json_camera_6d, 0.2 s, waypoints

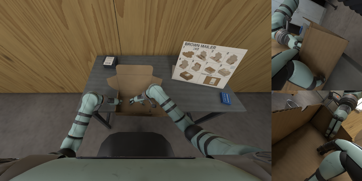R 12 101 671, -3 55 83, -100 -7 1, 81, tips 12 -11 102, 18 89 104, 4 89 104. L -129 90 662, 13 19 97, -99 3 12, 8, tips 13 -31 103, 18 -51 106, 3 -52 105. Base. Head 0 53. Camera 1425, 0 -56 -83
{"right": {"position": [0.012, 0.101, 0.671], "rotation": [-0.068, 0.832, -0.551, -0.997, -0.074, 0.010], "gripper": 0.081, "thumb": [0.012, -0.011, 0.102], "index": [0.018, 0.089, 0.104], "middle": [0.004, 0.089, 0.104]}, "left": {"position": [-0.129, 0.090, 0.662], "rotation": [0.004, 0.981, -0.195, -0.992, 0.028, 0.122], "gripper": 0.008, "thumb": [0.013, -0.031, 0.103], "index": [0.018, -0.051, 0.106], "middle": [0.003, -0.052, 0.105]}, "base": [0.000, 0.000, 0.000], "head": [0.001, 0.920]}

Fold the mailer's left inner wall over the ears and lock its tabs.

{"right": {"position": [0.013, 0.109, 0.683], "rotation": [-0.068, 0.829, -0.555, -0.998, -0.063, 0.028], "gripper": 0.081, "thumb": [0.012, -0.010, 0.103], "index": [0.018, 0.090, 0.104], "middle": [0.004, 0.090, 0.105]}, "left": {"position": [-0.129, 0.093, 0.666], "rotation": [-0.004, 0.971, -0.237, -0.997, 0.016, 0.080], "gripper": 0.000, "thumb": [0.014, -0.034, 0.102], "index": [0.017, -0.045, 0.104], "middle": [0.003, -0.051, 0.104]}, "base": [0.000, 0.000, 0.000], "head": [0.001, 0.920]}
